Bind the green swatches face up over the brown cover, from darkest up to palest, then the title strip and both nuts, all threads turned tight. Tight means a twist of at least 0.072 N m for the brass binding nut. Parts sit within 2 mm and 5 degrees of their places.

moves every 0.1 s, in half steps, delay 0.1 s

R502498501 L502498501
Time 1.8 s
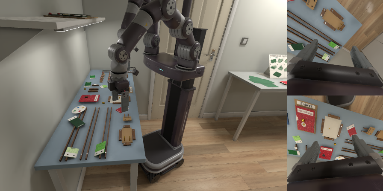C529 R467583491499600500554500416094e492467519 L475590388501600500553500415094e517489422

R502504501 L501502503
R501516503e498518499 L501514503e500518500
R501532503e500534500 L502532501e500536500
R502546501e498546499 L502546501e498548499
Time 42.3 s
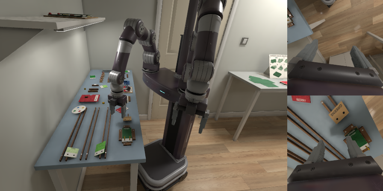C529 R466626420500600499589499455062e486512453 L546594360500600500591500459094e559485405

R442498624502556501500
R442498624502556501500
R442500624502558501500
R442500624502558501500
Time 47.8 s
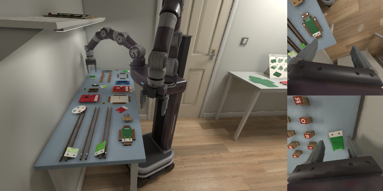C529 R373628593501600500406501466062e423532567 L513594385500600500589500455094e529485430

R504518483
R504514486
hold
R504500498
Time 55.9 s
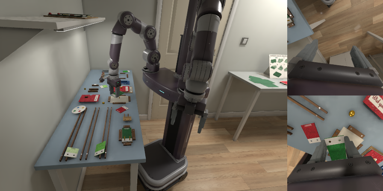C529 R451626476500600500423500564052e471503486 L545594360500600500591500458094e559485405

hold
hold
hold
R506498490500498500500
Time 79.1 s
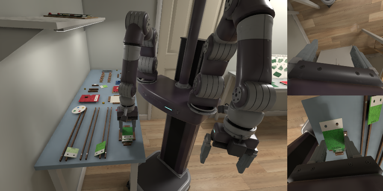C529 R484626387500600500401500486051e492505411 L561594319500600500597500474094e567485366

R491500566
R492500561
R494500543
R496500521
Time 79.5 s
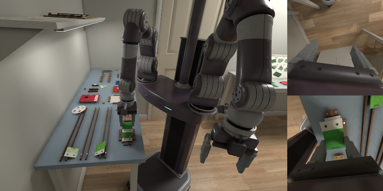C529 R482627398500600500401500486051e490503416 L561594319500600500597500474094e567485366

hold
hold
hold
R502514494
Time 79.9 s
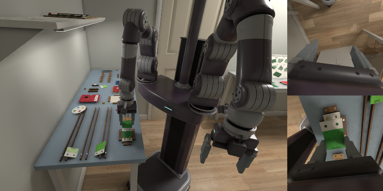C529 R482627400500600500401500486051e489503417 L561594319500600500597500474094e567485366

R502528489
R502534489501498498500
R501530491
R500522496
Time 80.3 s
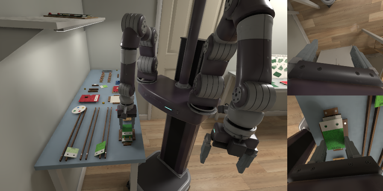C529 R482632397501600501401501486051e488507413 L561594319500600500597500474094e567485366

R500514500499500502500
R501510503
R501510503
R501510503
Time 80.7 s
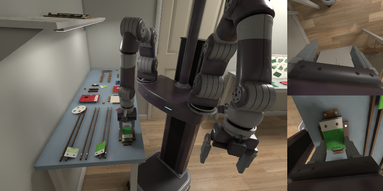C529 R482636397500600501401500485051e487510410 L561594319500600500597500474094e567485366

R499510502
R499506502
hold
hold
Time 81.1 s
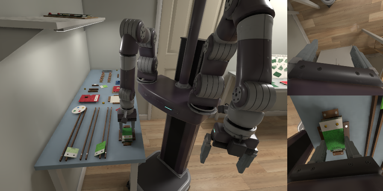C529 R482637397500600500401500485051e487512409 L561594319500600500597500474094e567485366

R499498502
R499496502
hold
R498498499
R500500500
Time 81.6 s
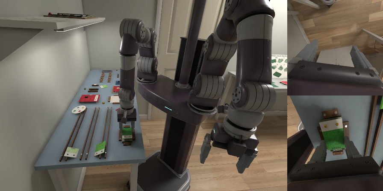C529 R482637397500600501401500485051e487512409 L561594319500600500597500474094e567485366

R499504502
hold
hold
hold
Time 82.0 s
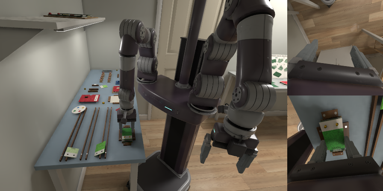C529 R482638397500600501401500485051e487512409 L561594319500600500597500474094e567485366

R501502503
R501508503
R501512503
R501514503
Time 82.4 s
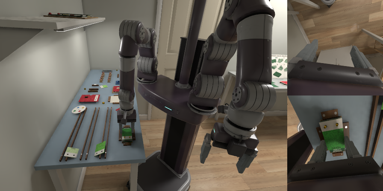C529 R482639397500600501401500485051e486513408 L561594319500600500597500474094e567485366

Re501512503 Le500498500
R500504500500500500511
hold
hold
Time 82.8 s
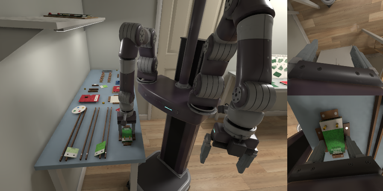C529 R482641397500600501401500485062e486515408 L561594319500600500597500474094e567485365

hold
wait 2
R501486503
R501470503
R497452498497496501500
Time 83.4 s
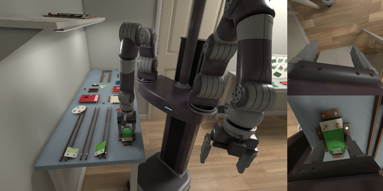C529 R482640397500600501401500485062e487515408 L561594319500600500597500474094e567485365

R495446497498494499500
R497462498498494499500e501466513 Le500502500
R499484502e491482485 Le500504500
R499498502e486492470 Le499504502
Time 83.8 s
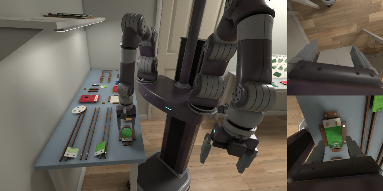C529 R482631396500600500402500482062e488506413 L561594319500600500597500474094e567485365

hold
hold
Re488496471
Re487494468
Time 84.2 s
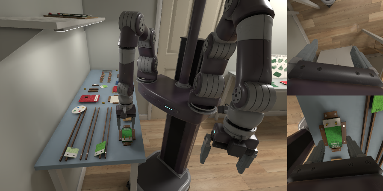C529 R481631396500600500402500482062e486505409 L561594318500600500596500474094e567485366

Re486494465
Re485494464
Re485494464
Re484494462
Re484494462
R496494500498496499516
R486480489494480498500
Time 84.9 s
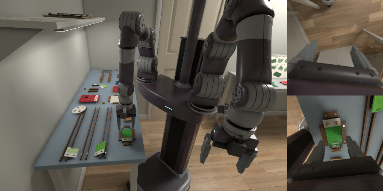C529 R481631396500600500402500482062e486505409 L561594319500600500597500474094e567485366

R475470477488462497500
R461478464483444494500
R457492456480432490500
R453498451480424487500
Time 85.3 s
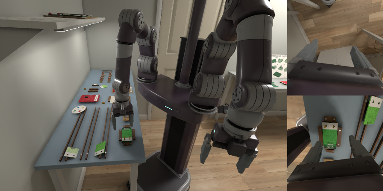C529 R476626391504600493409501458078e485504416 L561594319500600500597500474094e567485366

R451498450482422484500
R450502452483420482500
R451508454484422480500
R451516457488424478500
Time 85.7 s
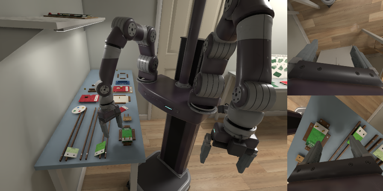C529 R466626381521597488445501416078e476512417 L561594319500600500597500474094e567485366

R454520461492426479500
R460522470495436482500
R468518475497452486500
R480512483498470492500
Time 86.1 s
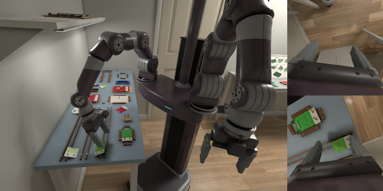C529 R457630372540592499494501400078e464527409 L561594319500600500597500474094e567485366

R492512495498482496500
R499508502
R501502503497498501500
hold
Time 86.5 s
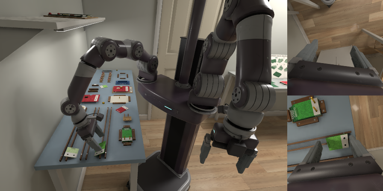C529 R454633370544590505511500401078e458530403 L561594319500600500597500474094e567485366

hold
hold
hold
R494508498
R490520496499498502500e486516489 Le500502500
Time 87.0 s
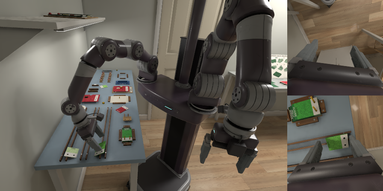C529 R454633370543590504511499401078e459530403 L561594319500600500596500474094e567485366

R490526496e486522489
R495528497498498499500e491526492
R498524499498498499500e494524494
R503518499
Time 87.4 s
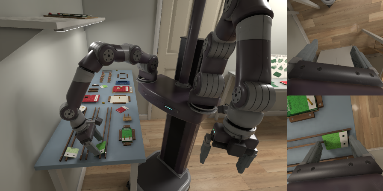C529 R452639369544590504512499401078e456534401 L561594319500600500597500474094e567486366

R506512502
R505508503
hold
hold
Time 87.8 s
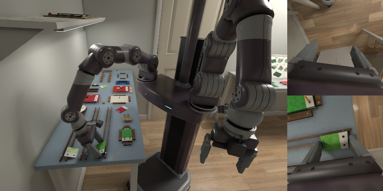C529 R453641369543590504513499401078e456537400 L561594319500600500597500474094e567485366

R502500501500500500488
hold
hold
R502500501499500502493
hold
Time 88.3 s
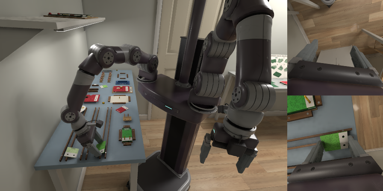C529 R453641369543590505513499401070e456537400 L561594319500600500597500474094e567485366

hold
R502486501498500499504 Le501512510
R502470504
R506450509500500504500
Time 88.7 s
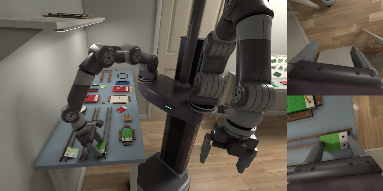C529 R453641369543590504513499401070e457536400 L561594319500600500597500474094e567486367

R514438516499500509500
R524440525499500513500
R533450533500500519500
R543472544498500525500
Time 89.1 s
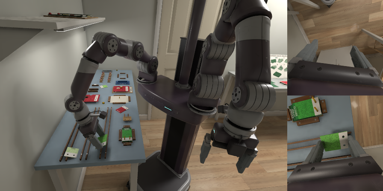C529 R456630371537593503512498401070e461523404 L561594319500600500597500474094e567487368

R550494551498500529500
R553508555497500531500
R551512554497500531500
R541514547499500528500
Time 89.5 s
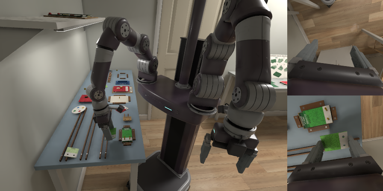C529 R465628381518598500512498401070e472510408 L561594319500600500597500474094e567487367

R535514539499500523500
R524512525498500515500
R516508515499500509500
R506502509500500504500
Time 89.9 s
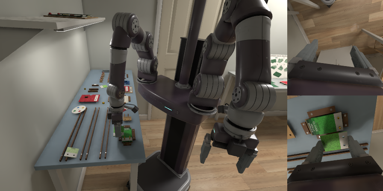C529 R473631389501600498513498401070e481507407 L561594319500600500596500474094e567487367

hold
hold
hold
R510502504
R518504505
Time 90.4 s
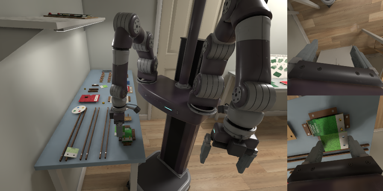C529 R474631390499600498513498401070e481507407 L561594319500600500597500474094e567487367

R527504506
R533506507
R532508506
R526508504
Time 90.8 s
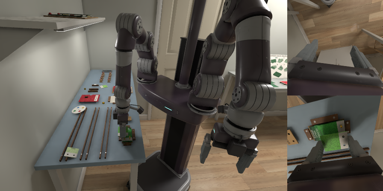C529 R478632390499600498513498401070e485507405 L561594319500600500597500474094e567487367

R518506505
R511506505
hold
hold
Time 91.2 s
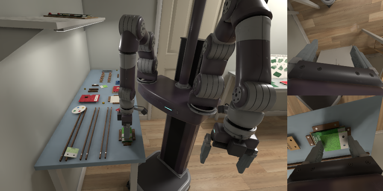C529 R483634391499600498513498401070e487509403 L561594319500600500597500474094e567487367

hold
R500502500
R500506500500498500500
R501508503
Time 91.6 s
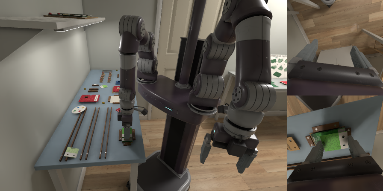C529 R483635391499600498513498401070e487509403 L561594319500600500597500474094e567487367

R501510503
R499512502
R499512502e502514501 Le500498500
Re503508502
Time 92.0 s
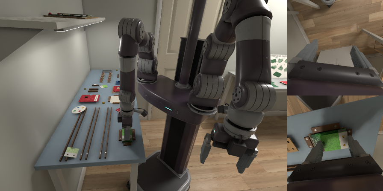C529 R483637391499600498513499401070e486511402 L561594319500600500597500474094e567487367

hold
hold
hold
R502506501e504510505 Le500498500
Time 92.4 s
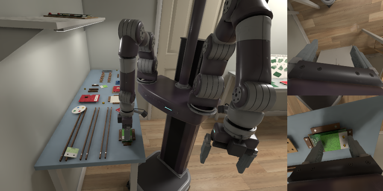C529 R483638391499600498513498401070e486512402 L561594319500600500597500474094e567486367

R502512501e503514502
R501512503e502512501 Le500500500
R499504502500500500511e499506497
Re501502498
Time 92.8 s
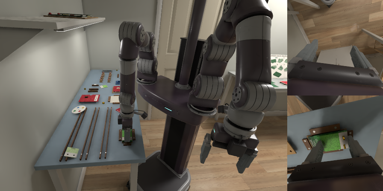C529 R483640391499600498514499401070e487514402 L561594319500600500597500474094e567486367

hold
R501500503
hold
hold
R501486503
